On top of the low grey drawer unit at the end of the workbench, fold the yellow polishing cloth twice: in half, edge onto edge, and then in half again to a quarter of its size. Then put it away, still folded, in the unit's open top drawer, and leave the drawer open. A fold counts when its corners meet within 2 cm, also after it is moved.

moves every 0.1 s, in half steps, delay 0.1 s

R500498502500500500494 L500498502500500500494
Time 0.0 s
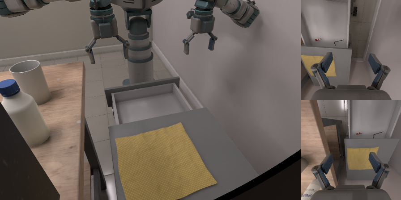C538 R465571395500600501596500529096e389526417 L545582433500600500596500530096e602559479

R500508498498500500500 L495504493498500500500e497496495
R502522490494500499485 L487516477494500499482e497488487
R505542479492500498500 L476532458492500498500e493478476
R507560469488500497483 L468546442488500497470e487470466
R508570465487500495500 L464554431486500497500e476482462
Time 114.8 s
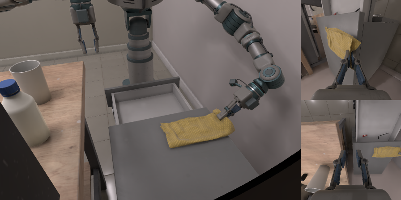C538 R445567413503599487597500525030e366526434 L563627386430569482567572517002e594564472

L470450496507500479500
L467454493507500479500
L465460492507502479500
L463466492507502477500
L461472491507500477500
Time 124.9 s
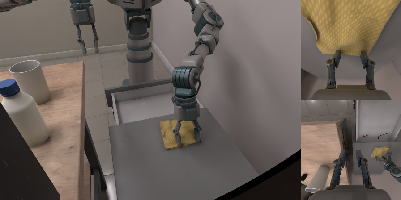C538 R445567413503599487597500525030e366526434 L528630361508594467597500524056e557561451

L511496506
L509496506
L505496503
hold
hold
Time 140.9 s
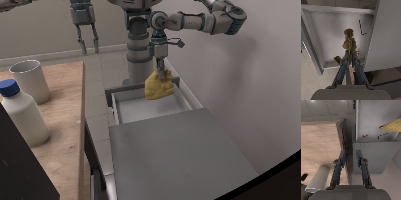C538 R445567413503599487597500525030e366526434 L507607430505598481524481405004e582560461

L481536557516500503500
L482540553514500503500
L485540548510500502500
L489540543508500502500
L490538535505500503500
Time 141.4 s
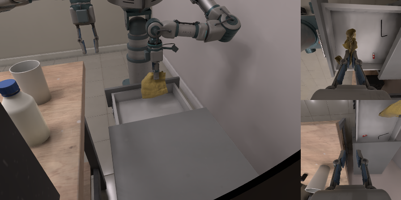C538 R445567413503599487597500525030e366526434 L502618448501600496524496403004e580569465

L494536527503500503500
L498532520
L499528516
L498516510
hold
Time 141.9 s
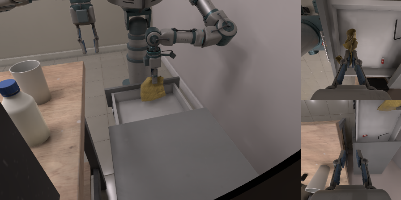C538 R445567413503599487597500525030e366526434 L500627454500600499524499403004e579575469

L502498502502500500500
hold
hold
hold
hold
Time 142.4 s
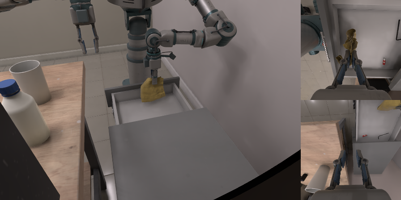C538 R445567413503599487597500525030e366526434 L500629455500600500524500403004e579575469

L500496500
L500498500
hold
hold
hold
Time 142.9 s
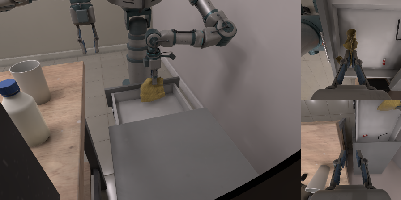C538 R445567413503599487597500525030e366526434 L500629455500600500524500403004e579575469

hold
hold
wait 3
L502510498
L503526495
L505532489
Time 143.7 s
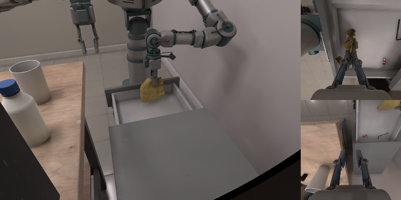C538 R445567413503599487597500525030e366526434 L500630455500600500524500403004e579576469

L506530483
L508524471504500501500
L512522462507500504500e498490491
L514522456509500504500
L513522458509500504500
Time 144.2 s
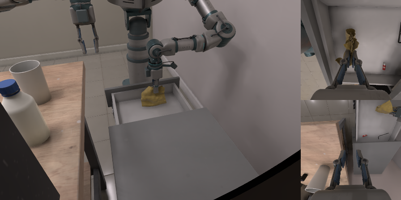C538 R445567413503599487597500525030e366526434 L502639448499600504524504403004e579576469

L511520459511500505500
L511520457511500505500
L511518459511500505500
L512518466510498502500
L511514468508500502500
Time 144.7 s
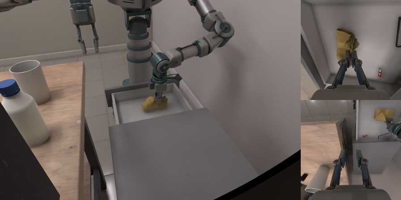C538 R445567413503599487597500525030e366526434 L505646436496599515524516404004e575576467

L508512471505500503500
L505506485
L502500498500500500500
hold
hold
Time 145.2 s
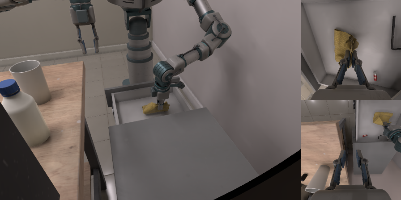C538 R445567413503599487597500525030e366526434 L506649430495598520524521405004e572576465

hold
L502500498505500505500
L503504497508500508500
L501506496510500510500
L501504496510500512500
L503506497508500512500
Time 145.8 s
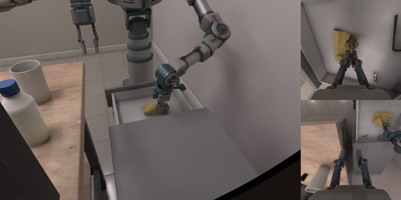C538 R445567413503599487597500525030e366526434 L506650429490596525523527406004e571576465

L505506497508500510500
L502508498510502510500
L502508498510502510500
L502506498508502510500
L502504498506500510503
